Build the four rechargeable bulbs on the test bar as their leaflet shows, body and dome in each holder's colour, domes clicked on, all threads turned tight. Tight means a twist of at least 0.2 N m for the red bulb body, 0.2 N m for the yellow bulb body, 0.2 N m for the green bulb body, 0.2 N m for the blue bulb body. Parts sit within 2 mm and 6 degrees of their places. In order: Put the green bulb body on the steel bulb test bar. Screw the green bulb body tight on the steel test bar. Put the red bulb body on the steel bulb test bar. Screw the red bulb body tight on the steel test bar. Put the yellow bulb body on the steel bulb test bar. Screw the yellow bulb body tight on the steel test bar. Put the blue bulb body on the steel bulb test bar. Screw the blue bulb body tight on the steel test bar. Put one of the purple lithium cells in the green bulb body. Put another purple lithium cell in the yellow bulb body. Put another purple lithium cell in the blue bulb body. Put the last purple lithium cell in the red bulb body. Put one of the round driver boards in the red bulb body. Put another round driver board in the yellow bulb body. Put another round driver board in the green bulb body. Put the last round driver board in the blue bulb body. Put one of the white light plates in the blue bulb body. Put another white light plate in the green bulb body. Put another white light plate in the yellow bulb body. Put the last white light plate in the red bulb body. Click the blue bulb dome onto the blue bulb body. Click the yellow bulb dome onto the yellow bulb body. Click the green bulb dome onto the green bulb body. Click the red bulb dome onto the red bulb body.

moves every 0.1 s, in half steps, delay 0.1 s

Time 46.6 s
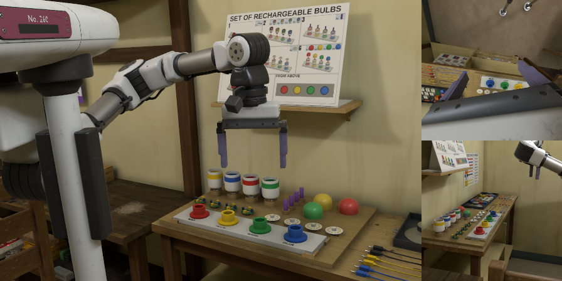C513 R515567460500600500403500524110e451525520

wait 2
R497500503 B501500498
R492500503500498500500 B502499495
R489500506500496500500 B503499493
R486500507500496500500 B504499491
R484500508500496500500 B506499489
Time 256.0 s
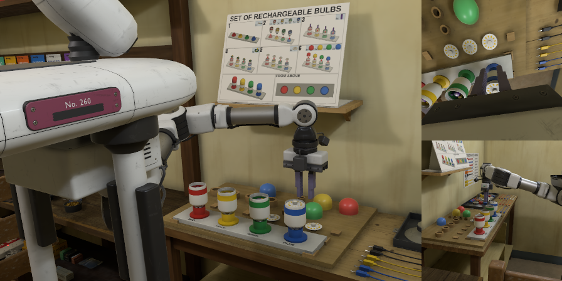C513 R559617530499600500580500440022e471560543

R534588538
R521572526
R512550514
R507526505
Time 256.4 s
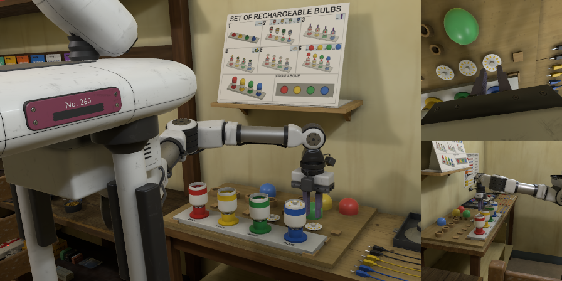C513 R565632536500600500580500440022e476568543

hold
hold
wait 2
R498510499500498500500
R498520499
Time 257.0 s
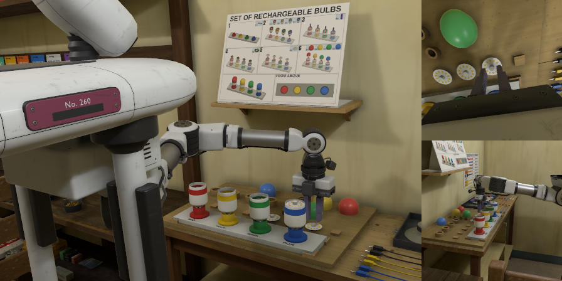C513 R565633536500600500580500440022e476569544

R500524500
R500518500
R500510500
hold
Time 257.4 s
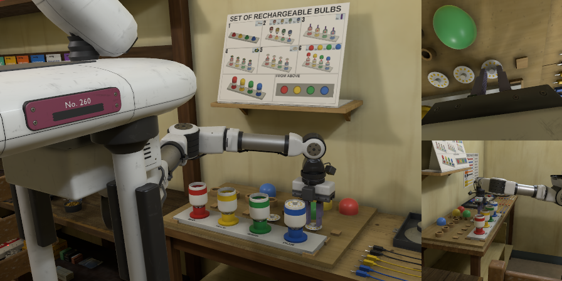C513 R565637536500600500581500441022e476571544

hold
R500500500500500500487
hold
hold
hold
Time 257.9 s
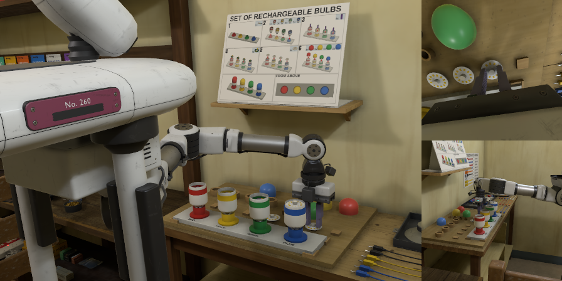C513 R565638536500600500581500441018e476571544

hold
hold
R496474500500500500497
R489444500e489478500
R475418498e473468502
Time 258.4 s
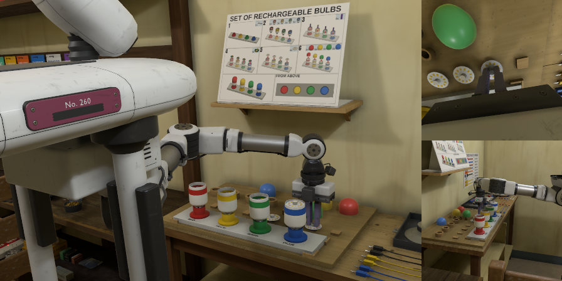C513 R565636536500600500581500441011e476570544

R456410497e454454502
R434412496e436452503
R420422494
R409436494
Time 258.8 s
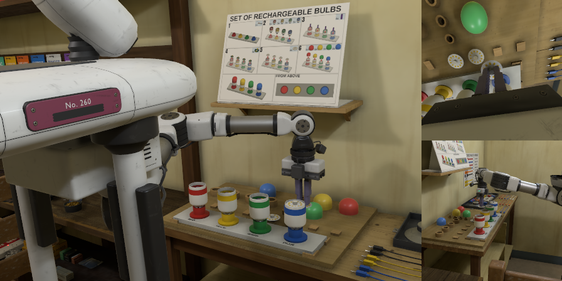C513 R556618535500600501581500441011e466562544

R403448494
R403466494
R409482494
R432504495
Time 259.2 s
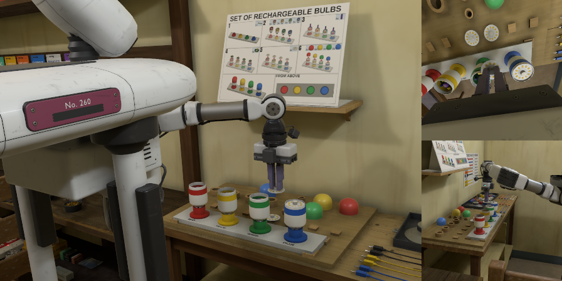C513 R536607534500600501581500441011e447555544

R460520498
R483518499
R494508500
hold
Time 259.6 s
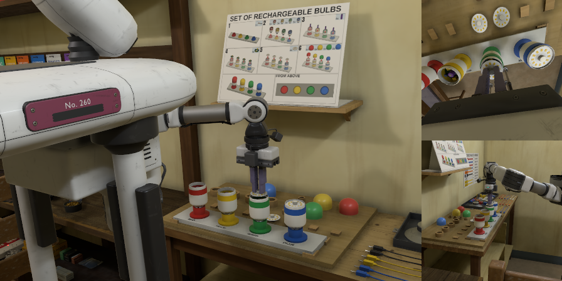C513 R526609533500600501581500441011e437556543

hold
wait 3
R502502501
R502506501
R502514501
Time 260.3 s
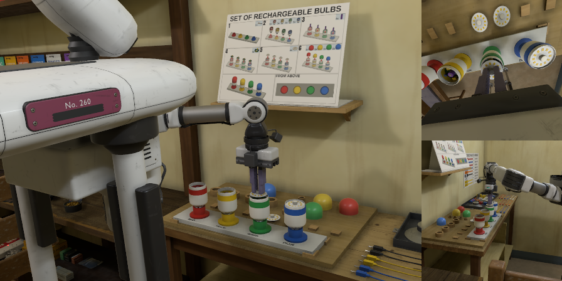C513 R525609533500600501581501441011e437557543

R500518500
R500512500
R500504500
hold
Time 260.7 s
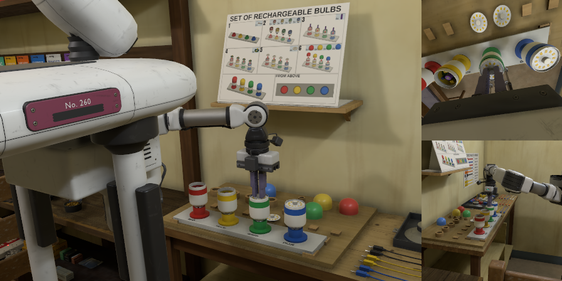C513 R526612533500600501580501441011e437558543

hold
R500500500498500499508
hold
R500500500500500500500
hold
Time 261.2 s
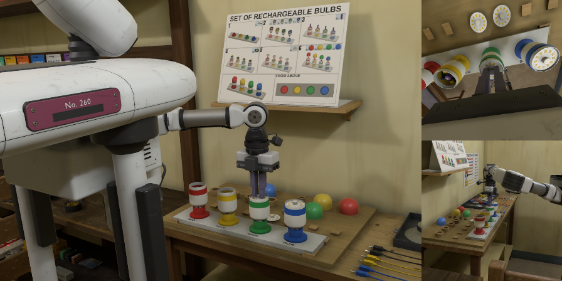C513 R526612533500600500580500441014e437558543

hold
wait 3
R502476501500500500503
R509456504
R529454514
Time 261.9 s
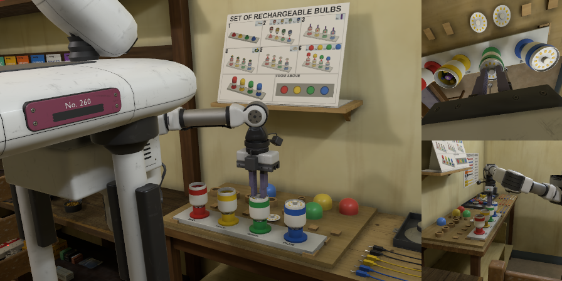C513 R526610533500600500580500441019e437557543

R550472525
R570506534
R580540538
R576568536
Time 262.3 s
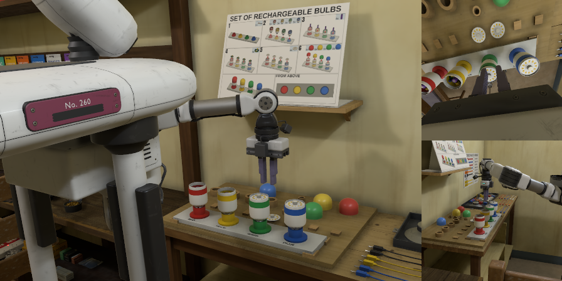C513 R538606539500600500580500441019e451556544

R565584532
R548592525
R532592518e531556509
R518578510e517546507
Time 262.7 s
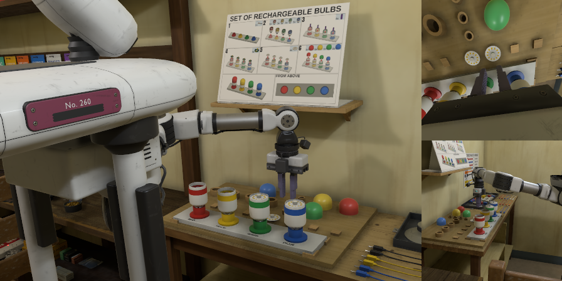C513 R549621545499600499580500441022e460563545

R507558503
R502530501
hold
hold
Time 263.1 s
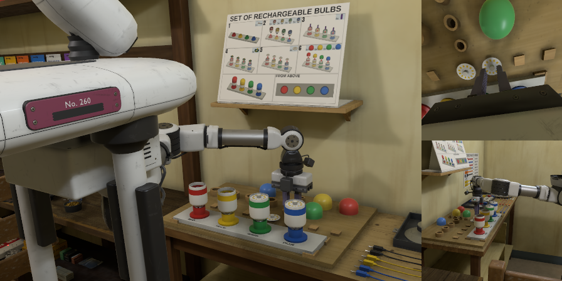C513 R552633546500600500580500441022e462570546

hold
hold
R498504499
R498510499502502501500
R498520499
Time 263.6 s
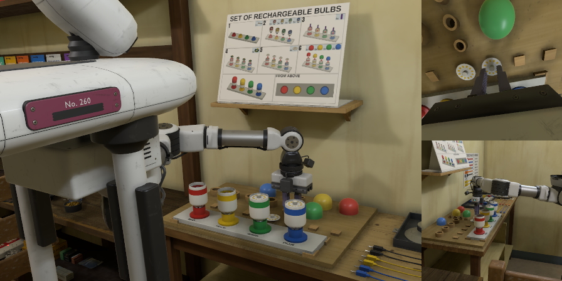C513 R551634546500600500580500441022e462570546

R498526499500500500500
R500518500
R500506500
hold
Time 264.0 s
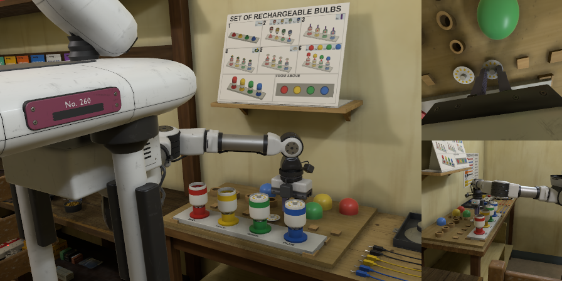C513 R551638546500600500580500440022e462572547

R500500500500500500487
hold
hold
hold
hold
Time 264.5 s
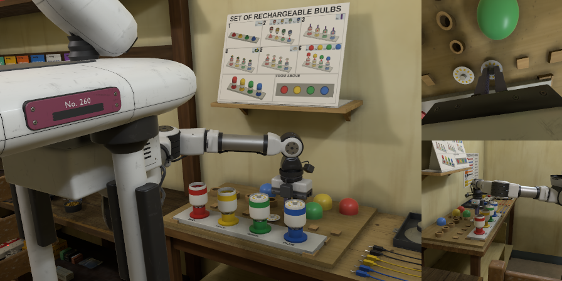C513 R551638546500600500580500440012e462572547

hold
R500500500500500500497
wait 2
R498474499
R494444500
R480418502
R464406504
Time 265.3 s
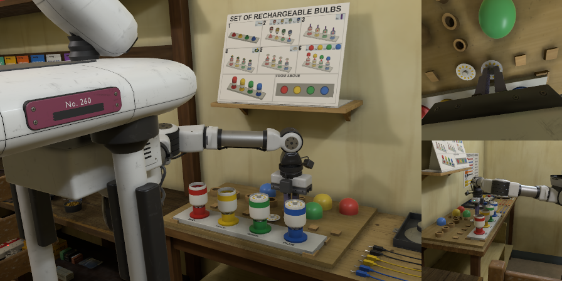C513 R551632546500600500580500440011e461569546

R444410505
R429420505
R414434507
R405448510
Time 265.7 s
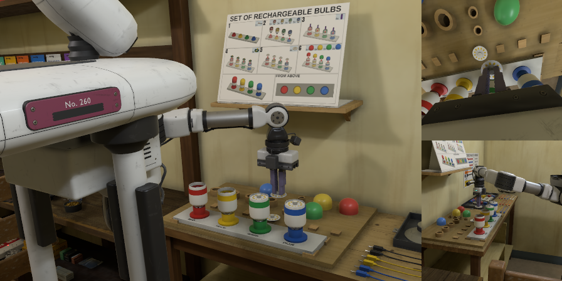C513 R537612547500600501580500440011e446558544

R398464509e402494485
R394476510
R398492509497500501500
R409506509
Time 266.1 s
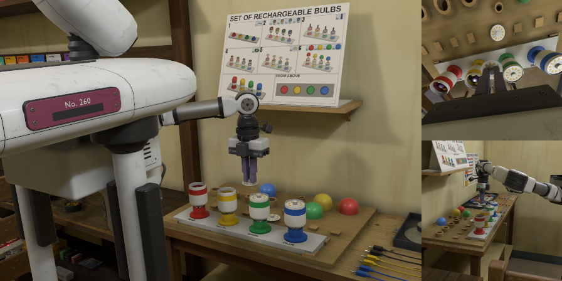C513 R516605549500600501580500440011e425557540

R435520505
R462528503
R484520502
hold
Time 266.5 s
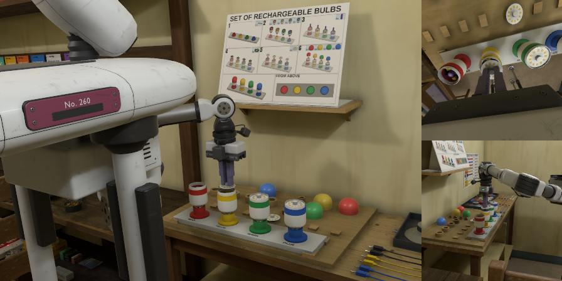C513 R504608549500600500580500440011e416560537

hold
hold
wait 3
R502506501
R502512501
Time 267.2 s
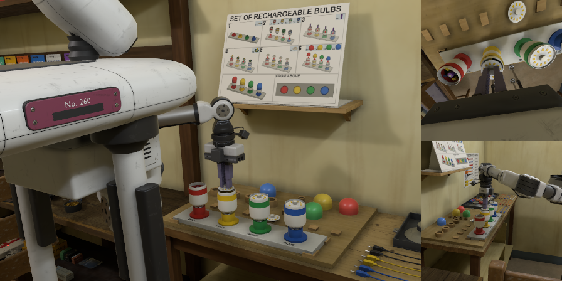C513 R503609549500600500580500440011e416560537

R500514500
R500514500
hold
hold
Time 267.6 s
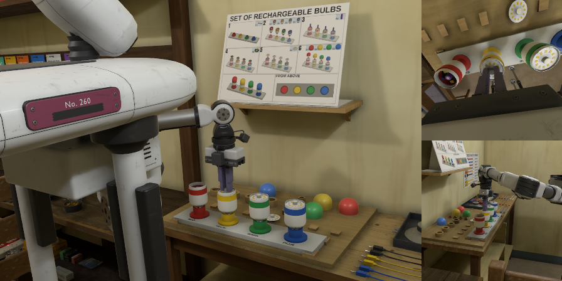C513 R504612550500600500580500440011e416561537

hold
hold
R500502500500500500508
hold
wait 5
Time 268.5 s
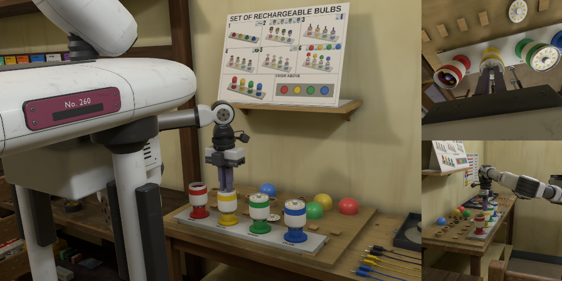C513 R504612550500600500580500440018e416561537

hold
hold
hold
R502478501
R506460500500500500503
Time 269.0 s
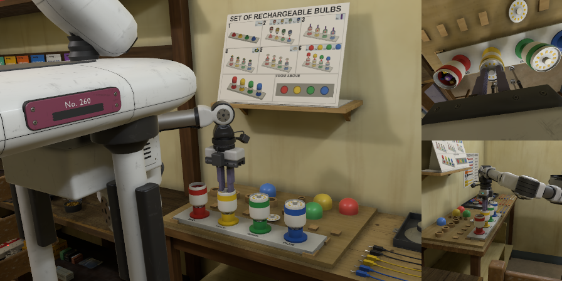C513 R504611550500600500580500440019e416561537

R523458503
R543472507
R564498512
R579522514
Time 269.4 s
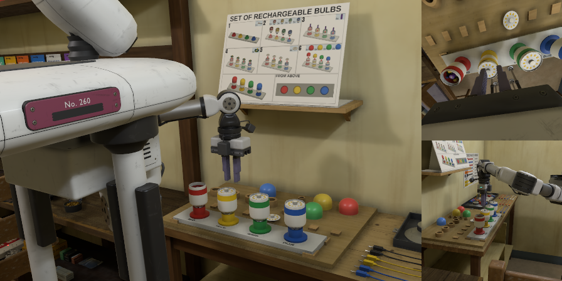C513 R512605551500600500580500440022e424557540

R583542513
R581554514
R574564514
R567572511
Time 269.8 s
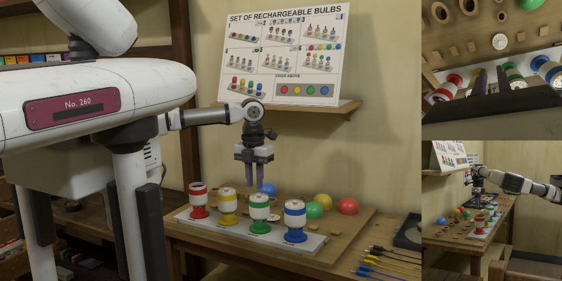C513 R529616554499600499580500440022e441562545

R553574509503500499500
R538572507
R520560504
R508544501
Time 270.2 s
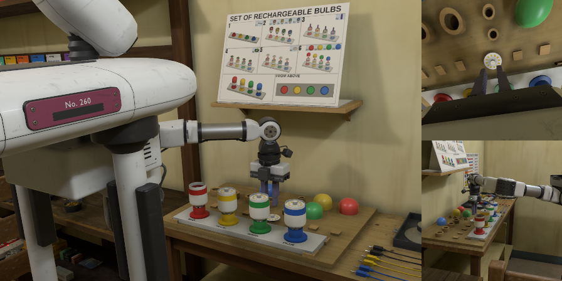C513 R537629556499600500580501440022e448567546

R502522501
hold
R500500500
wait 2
R500510500
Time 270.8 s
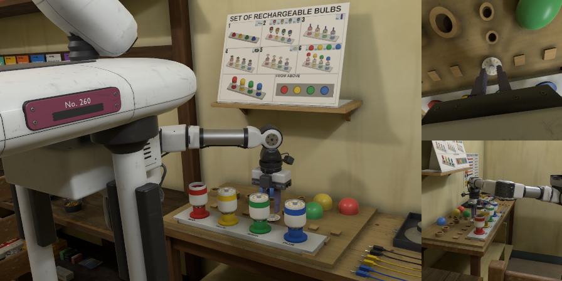C513 R538633556500600500580500440022e449570547

R500520500
R500522500
R501518498
R501510498
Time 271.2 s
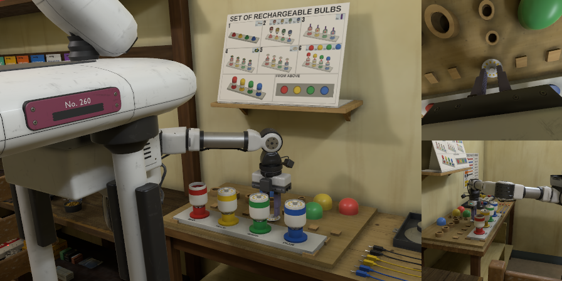C513 R538636556500600500580500440022e449572547

R500504500
hold
R500500500500500500487
R500500500
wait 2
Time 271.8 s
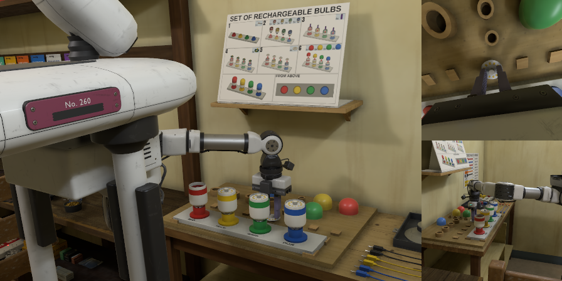C513 R538638556500600500580500440022e449572547

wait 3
R500500500500500500497
hold
hold
R497474501e498496499
R493446501
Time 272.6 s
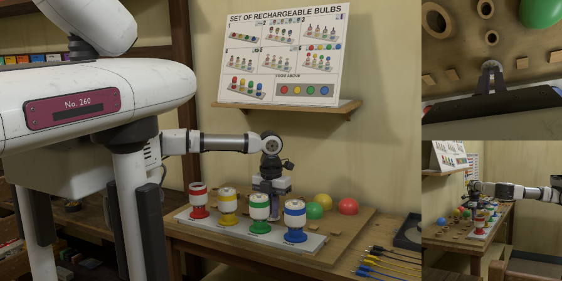C513 R538638556500600500580500440011e449572547

R479420504
R463408506
R443410511
R429420514498500499500
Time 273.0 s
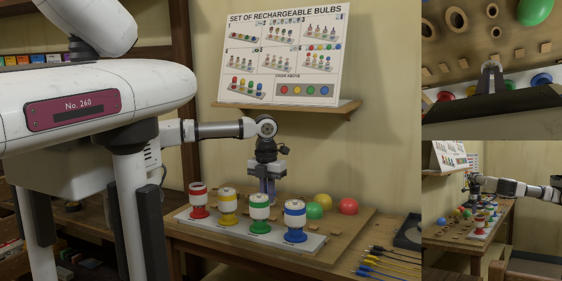C513 R534623557500600501580500440011e445566546

R418432515
R411442517
R403454518
R401464519
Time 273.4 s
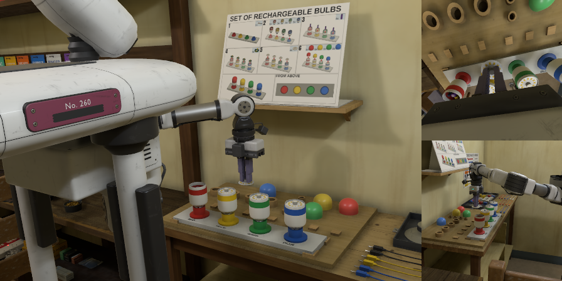C513 R517608560500600500580500440011e429559542

R396476519
R396488519
R401506519e425518466
R415522516e436528471
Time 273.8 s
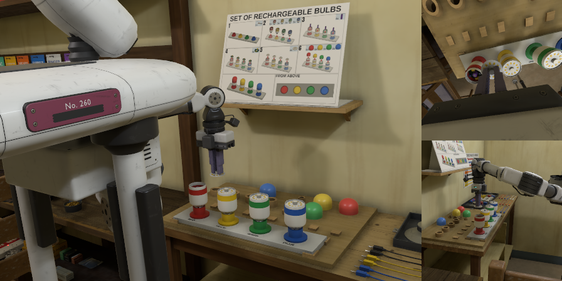C513 R495602563500600500580500440011e411558534

R443534511
R472536505
R490524502
hold
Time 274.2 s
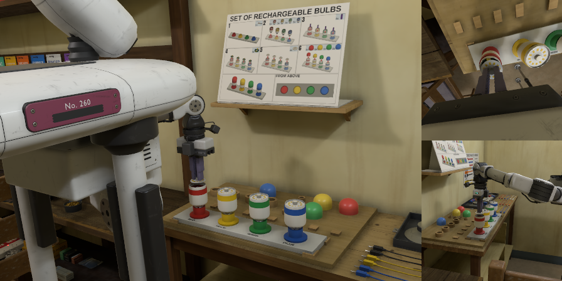C513 R482609566500600500580500440011e401564529

hold
hold
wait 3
R499506502
R499512502
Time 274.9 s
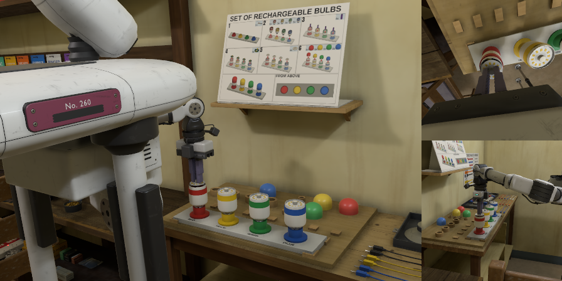C513 R482609566500600500580500440011e401564529

R499514502
R500512500
R500508500
hold
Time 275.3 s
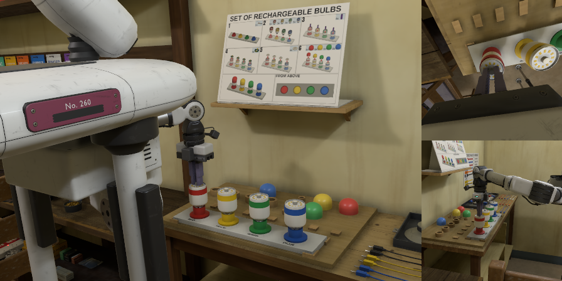C513 R482611566500600500580500440011e401565530

hold
R500502500500500500508
hold
hold
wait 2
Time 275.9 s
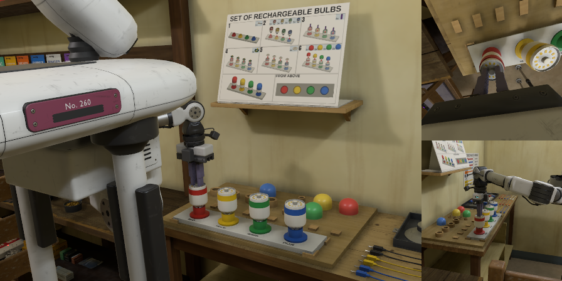C513 R482612566500600500580500440019e401565530

hold
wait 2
R502474501501500498540
R506450500503500497540
R524442504506500496540
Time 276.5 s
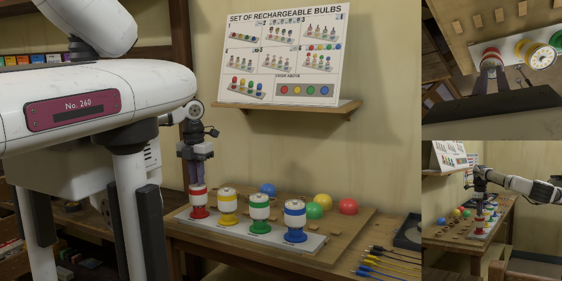C513 R482609566501600501580500440019e401564529

R545456510506500496540
R571486521509500493532
R589518531513500490500
R597538543515500489500
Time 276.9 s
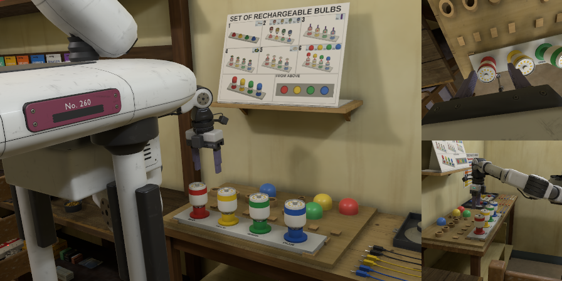C513 R496603570506600508580500440071e410560534

R596548549518500488500
R593550557519500486500
R589550561520500484500
R587548567520500484500
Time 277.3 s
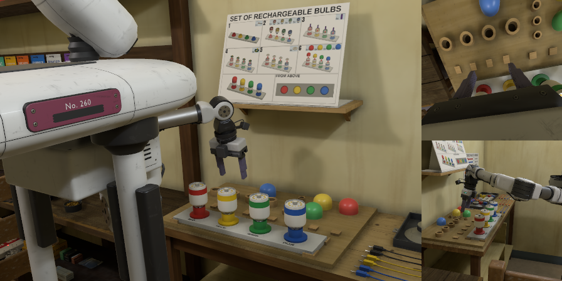C513 R516613582515597520580500440071e423566541

R585544571519500486500
R583540576519500486500
R577536580516500487500
R569530579515500489500
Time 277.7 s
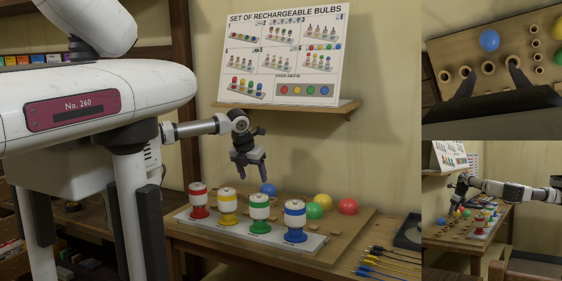C513 R531621596523592531580500440071e433571545

R559524571512500492500
R543520553509500495500
R525518534506500496500
R510510517
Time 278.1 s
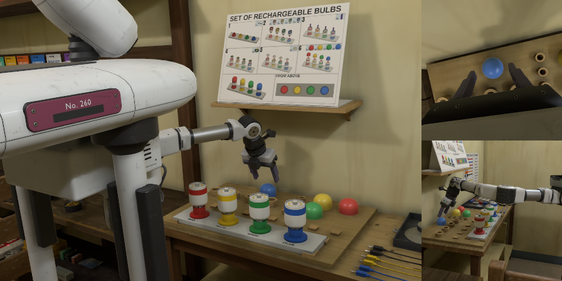C513 R542626609527589537580500440071e446576547

hold
R502500501
hold
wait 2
R498504499
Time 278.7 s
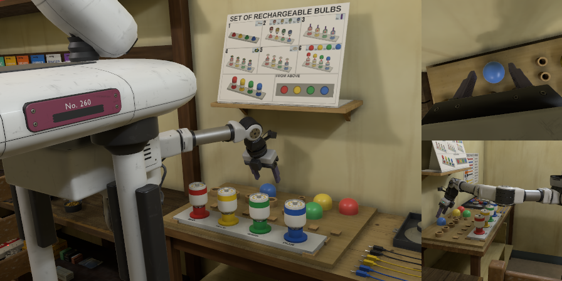C513 R543626610528588538580500440071e447577547

R499512497
R499532497
R500550500
R499554502
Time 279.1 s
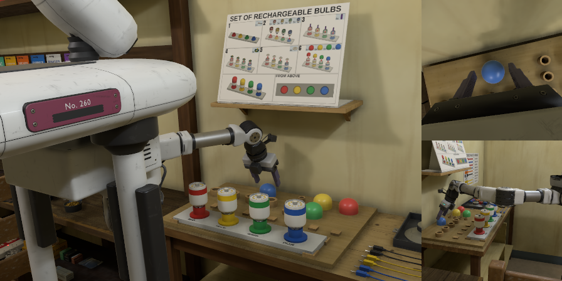C513 R543631610528588538580500440071e447578547

R500546500
R500526500
hold
hold
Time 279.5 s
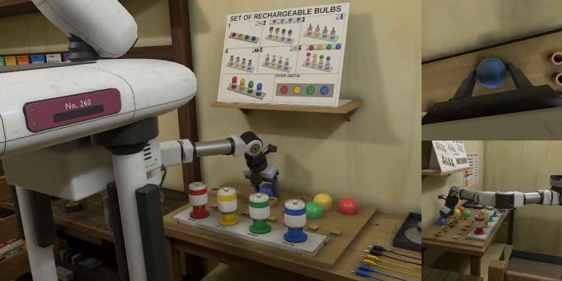C513 R543639610528588538580500440071e447583548

R500500500500500500479
hold
hold
hold
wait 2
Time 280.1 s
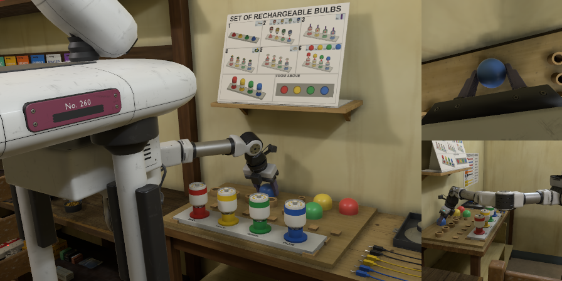C513 R543639610528588538580500440057e447583548

R500500500500500500492
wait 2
R499476491
R501452477
R501438451
R503438425e477468497
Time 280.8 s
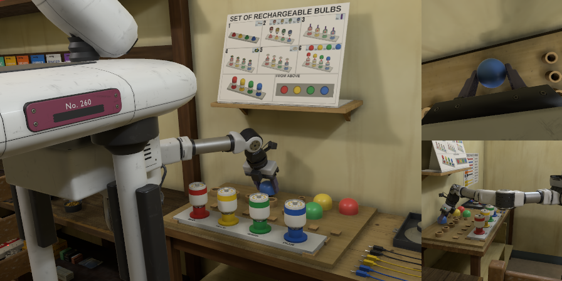C513 R543634608528588538580500440057e445580547

R506444409
R506450403
R506456398
R505460396
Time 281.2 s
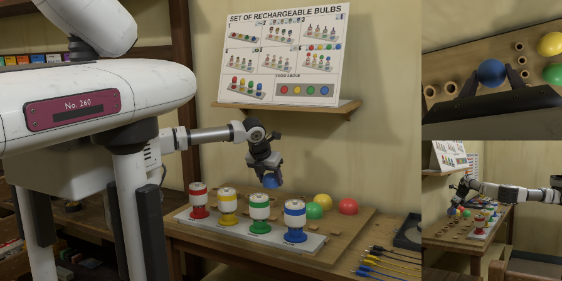C513 R544622590528588538580500440057e441573547

R505462396
R506466394
R506468392
R506470392
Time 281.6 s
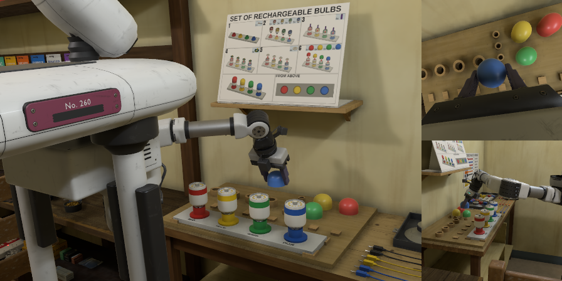C513 R545613565528588538580500440057e440565545

R506472392
R506474392
R506478392
R506482394
